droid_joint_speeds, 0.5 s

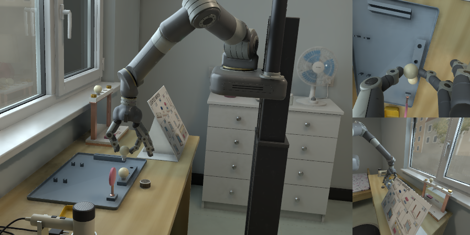R joints -72 68 -52 118 74 52 121, 474 202 123, 6 0 -100, -99 -13 -6, 34, tips 0 -31 176, 30 103 172, 0 27 178, -30 102 172. Torso joints 904. Base. Camera 86 1724 653, 12 -96 -25, -99 -14 5

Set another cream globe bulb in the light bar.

[0.06, -0.39, -0.20, 0.07, -0.12, -0.25, -0.95, 0.87, 0.000, 0.000, 0.000, 0.000, -0.011, 0.004, 0.000, 0.000, 0.000, 0.000, -0.010, 0.004, 0.000, 0.000, 0.000, 0.000]
